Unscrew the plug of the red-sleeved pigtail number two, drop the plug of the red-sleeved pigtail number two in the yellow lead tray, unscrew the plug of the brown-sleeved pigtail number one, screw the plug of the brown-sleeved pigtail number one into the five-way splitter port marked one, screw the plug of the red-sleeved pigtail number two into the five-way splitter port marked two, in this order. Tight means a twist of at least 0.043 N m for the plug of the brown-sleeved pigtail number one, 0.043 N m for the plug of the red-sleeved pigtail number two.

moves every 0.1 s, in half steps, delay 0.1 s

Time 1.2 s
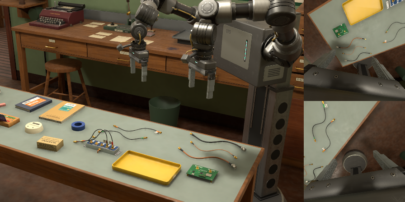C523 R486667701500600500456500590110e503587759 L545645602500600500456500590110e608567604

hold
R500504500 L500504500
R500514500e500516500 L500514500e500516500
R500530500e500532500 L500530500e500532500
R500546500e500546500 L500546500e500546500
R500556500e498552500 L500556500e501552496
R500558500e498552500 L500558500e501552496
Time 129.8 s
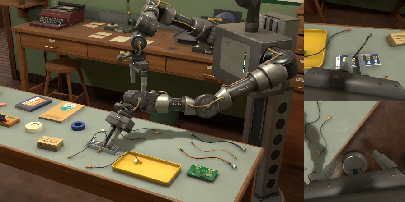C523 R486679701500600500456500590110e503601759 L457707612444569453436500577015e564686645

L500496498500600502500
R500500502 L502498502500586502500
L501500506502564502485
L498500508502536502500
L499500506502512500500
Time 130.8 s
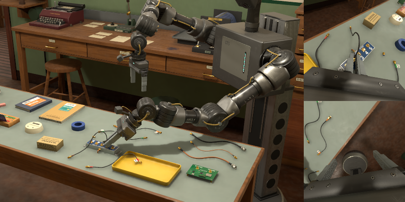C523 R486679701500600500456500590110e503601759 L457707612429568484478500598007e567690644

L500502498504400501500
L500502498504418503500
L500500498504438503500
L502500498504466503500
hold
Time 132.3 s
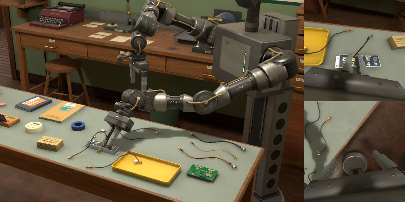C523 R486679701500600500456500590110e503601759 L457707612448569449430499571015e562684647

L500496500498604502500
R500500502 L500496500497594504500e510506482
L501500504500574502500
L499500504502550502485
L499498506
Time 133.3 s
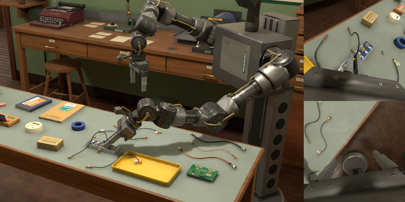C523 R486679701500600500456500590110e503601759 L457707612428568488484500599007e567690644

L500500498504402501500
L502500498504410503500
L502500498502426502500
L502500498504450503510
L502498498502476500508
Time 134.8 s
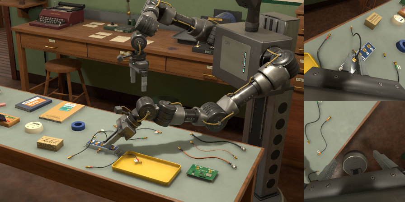C523 R486679701500600500456500590110e503601759 L457706611427568492489500599015e566688644

L499500506502504500500
L500500498500478500500
L499500496500452500500
L499500496500424500500
L500500498502406500500
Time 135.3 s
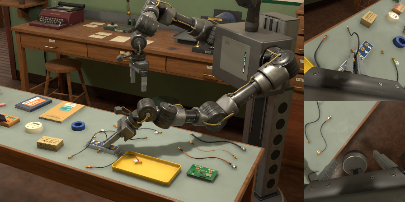C523 R486679701500600500456500590110e503601759 L457707612427568490487500599007e566689645

L500502498504400501500
L502502498506406501500e440410532
L502502498504422501500
L502500498502446502510
L502500498502472502508
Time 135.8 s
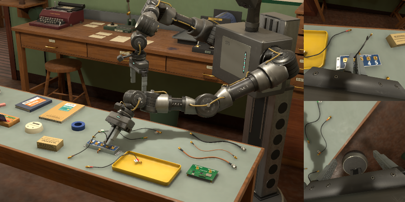C523 R487679701500600500456500590110e503601759 L457706611455568442422500562007e557676651

L500500500502498500500
L498500502502524500500
L497502504502548500500
L497502504502576500500e567606434
L498500502500594500500
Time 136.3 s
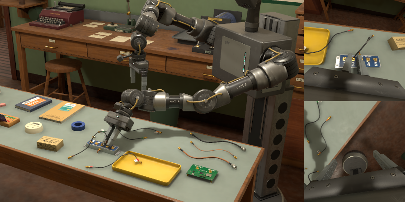C523 R486679701500600500456500590110e503601759 L457707612453568444423499564015e558678650

L500498498498604502500
L500496500498598502500
L502498502500580502500
L498500508502556502485
L499500506502530502500
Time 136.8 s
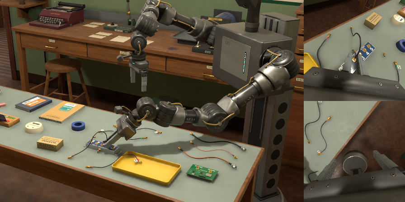C523 R486679701500600500456500590110e503601759 L457706612427568492489500599015e566689643

L499500504500504500500
L500500498500476500500
L501500496500452498500
L501500496502424500500
L500500498502408500500
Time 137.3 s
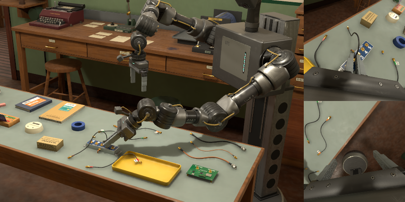C523 R486679701500600500456500590110e503601759 L457707612428568486481500598007e567690644

L500502498504400501500
L502502498504404501500
L502502498504422503500
L502500498504446503500
L502500500504472501500
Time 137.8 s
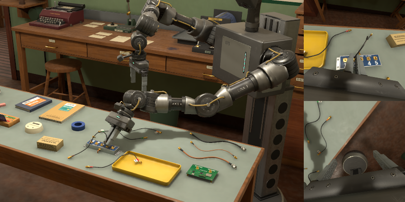C523 R487679701500600500456500590110e503601759 L457706611455568442422501562007e557676651

L502500500502490500500
hold
hold
L502500500500500500510
L500500500500504500508
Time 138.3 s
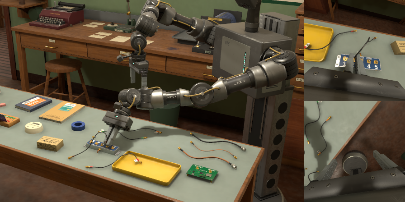C523 R486679701500600500456500590110e503601759 L458706611461568438415499552007e554669656

L500500502500518500500
L498502502502538500500
L497502504502566500500
L498500502500586500500
L500496500498598502500
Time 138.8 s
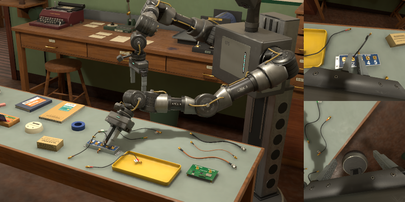C523 R486679701500600500456500590110e503601759 L457707612444569454435499576015e563686646

L498496498498600502500
L500498500498586502500
L499500504500568502485
L501498506502540502500
L499498504502516502500
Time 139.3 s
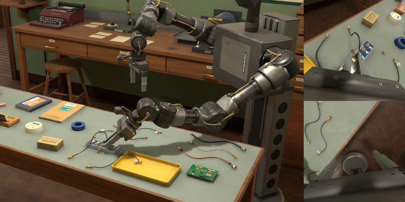C523 R486679701500600500456500590110e503601759 L457707612427568498498500600015e565687643

L500500502502486500500
L498500498500462500500
L499500496500434500500
L499500496502414500500
L500500498504402501500
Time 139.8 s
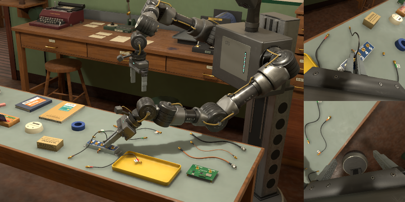C523 R487679701500600500456500590110e503601759 L457707612430568479471501596007e567690645

L500502498504402501500
L500502498504416503500e437402548
L500502498504434503510
L502500498502460502508
L500500498502486500500
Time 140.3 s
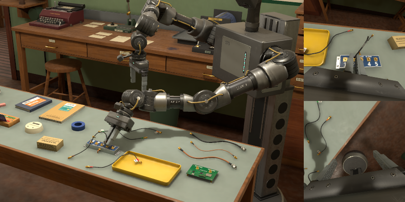C523 R487679701500600500456500590110e503601759 L458706611457568440419500558007e556673653

L500500500502512500500
L498500502502534500500
L497502504502562500500
L497500504500584500500
L500498500498598502500
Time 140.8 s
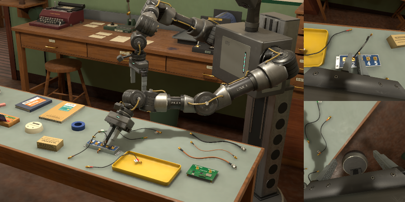C523 R486679701500600500456500590110e503601759 L457707612450569448427499569015e559680649

L500496498498602502500
L500498500500588502500
L499500506502572502485
L498502508502544502500
hold
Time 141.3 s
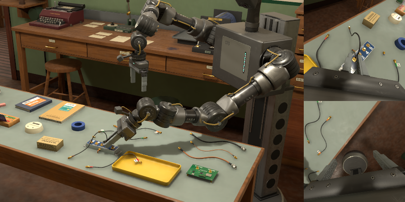C523 R486679701500600500456500590110e503601759 L457707612427568495493500600015e566688644

L500500500500492500500
L500500498500468498500
L501500496500440498500
L501500496502416500500
L500502498502402500500
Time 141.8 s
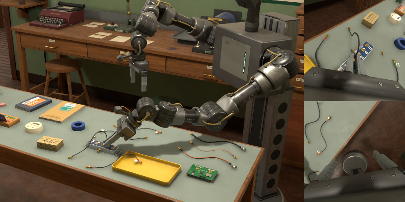C523 R486679701500600500456500590110e503601759 L457707612430568481475501597007e567690645

L502504500504400501500
L502502498504410501500e438402540
L502502498504432503510
L502502498504458503508
hold
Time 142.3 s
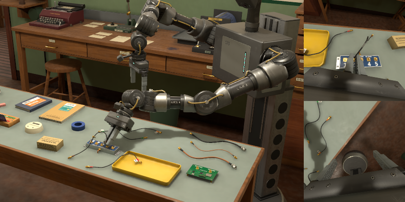C523 R486679701500600500456500590110e503601759 L458706611459568439417500556008e554671654

R500500498 L500500500502510500500
L498498502502532500500
L497502504502560500500
L497500504500584500500
L500498500498600502500
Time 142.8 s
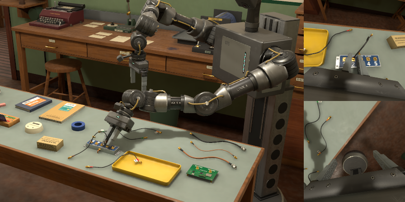C523 R486679701500600500456500590110e503601759 L457707612447569451432499573015e563685646

L500496498498604502500
L500498502500592502500
L499500506500572502485
L498500508502544502500
hold
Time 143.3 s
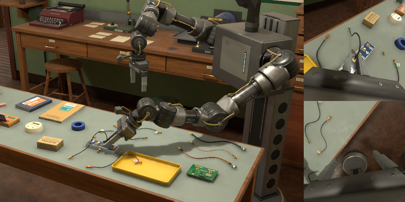C523 R486679700500600500456500590110e503601759 L457706612427568498497500600014e565687642

L500500498502492500500
L500500498500468498500
L501500496500440498500
L501500496502416500500
R500500500 L500502498504404501500
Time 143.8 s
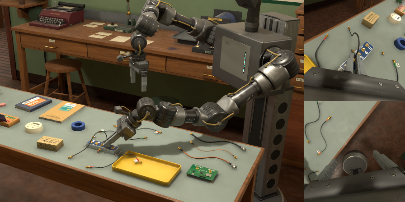C523 R486679701500600500456500590110e503601759 L457706612430568481474501597007e567690644

L502504500504398501500
L502504498504412501500
L502502498504432503500
L502502498504458501500
L502502500502480500500
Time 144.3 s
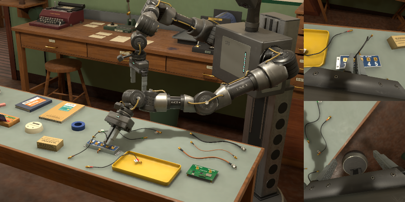C523 R487679701500600500456500590110e503601759 L457706611456568441420500559007e556674652

R501500496
hold
hold
L502502500500500500510
L500502500500504500508
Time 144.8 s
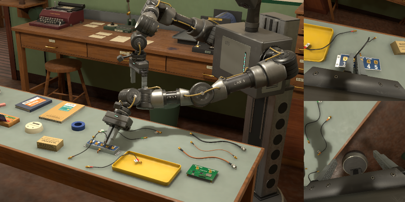C523 R487679700500600500456500590110e503601759 L458706611461568438415499552007e554669656

L500502502502518498500
L498500502502538498500
R500500500 L497500504500566500500
L498500502500588502500e569604445
L500496500498600502500
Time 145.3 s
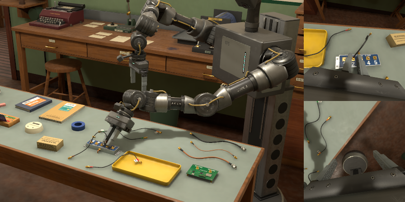C523 R486679701500600500456500590110e503601759 L457707612445569453435500576015e563686646

L500494498498600502500
L500498502500586502500
L499500506502568502485
L498500508502540502500
L500498502500514502500
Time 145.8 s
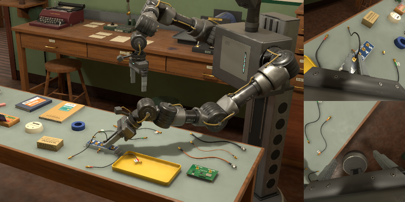C523 R486679701500600500456500590110e503601759 L457707612427568499499500600008e565686642

L500498498500486500500
L501498496500462500500
L501498496502434500500
L501498496502414500500
L500500498504402501500
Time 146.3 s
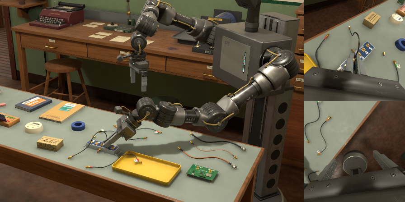C523 R486679701500600500456500590110e503601759 L457707612430568479471501596007e567690645

L500502498504402501500
L502500498504416503500
L502500498502436502510
L502500498502462502508
hold
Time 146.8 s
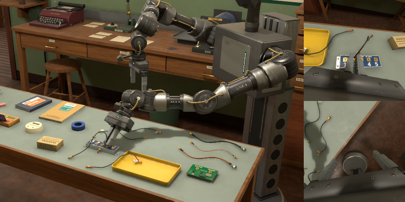C523 R486679701500600500456500590110e503601759 L457707611457568440419500558007e556673653

L500500502502512500500
L498500502502534500500
L497502504502562500500
L497500504500582500500
L498498500498596502500
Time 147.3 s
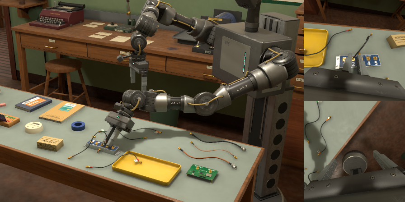C523 R486679701500600500456500590110e503601759 L457707612446569452433499574015e563685647

L500496498498602502500
L500498500500590502500
L501500504500572502485
L498500508502546502500
hold
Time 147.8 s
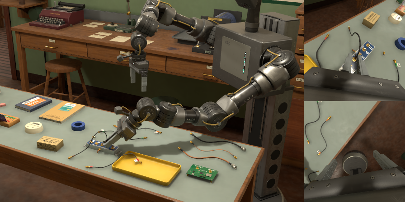C523 R486679701500600500456500590110e503601759 L457707612427568498498500600009e565687643

L500498498500490500500
L500498498500466500500
L499498496500440500500
L501498496502416500500
L500500498504402501500
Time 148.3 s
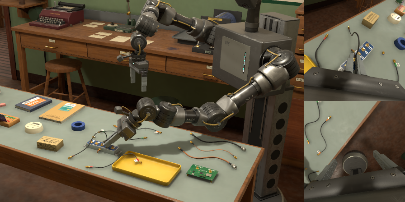C523 R486679701500600500456500590110e503601759 L457707612428568486482501598007e566690645

L500502500504398501500e450424522
L502500498504412501500
L502500498504432503510e442402553
L502500498504458503508
hold
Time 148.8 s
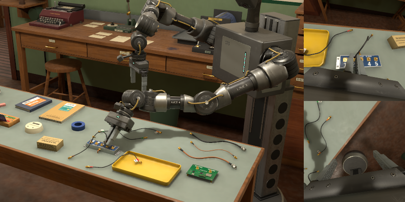C523 R486679701500600500456500590110e503601759 L457707611457568441419500559008e556674652

L500500500502510500500
L500500502500532500500
L498502502500560500500
L497500504500584500500
L498498500500600502500
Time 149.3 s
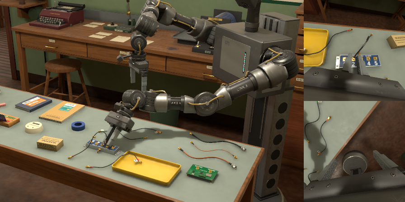C523 R486679701500600500456500590110e503601759 L457707612450569447427499568015e560680649

L500496498498602502500
L500498500498590502500
L499500506500572502485
L498500508502544502500
L499498506502520500500
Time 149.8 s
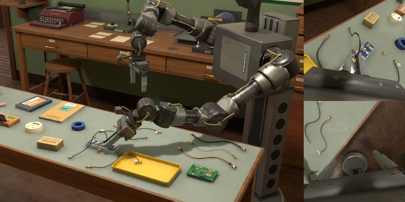C523 R486679701500600500456500590110e503601759 L457707612427568495493500600015e566688643

L500500498500492500500
L500500498500468498500
L501500496500440500500
L501500496502416500500
L500500498504402501500
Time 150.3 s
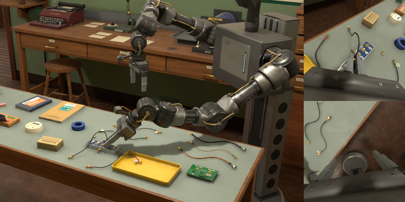C523 R486679701500600500456500590110e503601759 L457707612429568480474501597007e567690644

L502502500506400501500
L502502498504410501500
L502502498504430503500
L502500498502458502500
L502500500502482500500
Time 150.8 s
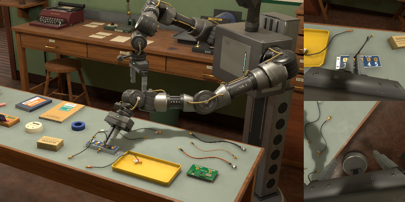C523 R487679701500600500456500590110e503601759 L457706611457568440419500559007e556673653

hold
hold
hold
L502500500500500500510
L502500500500504500508
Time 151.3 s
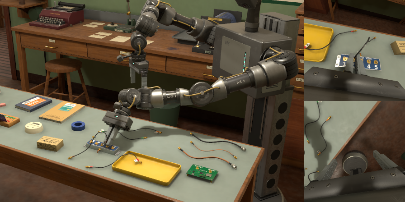C523 R486679701500600500456500590110e503601759 L458706611461568438415499552007e553669656

L500502502500520500500e523548468
L497502504502538500500
L497502504502566500500
L498498502500586500500
L500496500498600502500
